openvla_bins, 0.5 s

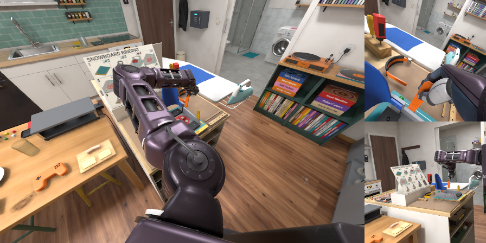R 36 -163 743, -26 48 84, 71 -49 50, 0, tips 13 34 104, 20 47 105, 6 45 107, -8 36 47, -18 35 43. Base. Head -78 46. Camera 608, 0 -69 -72

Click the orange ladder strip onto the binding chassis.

129 121 122 128 128 128 1 128 128 128 128 128 128 128 128 128 128 128 128 128 128 128 128 128 128 128 128
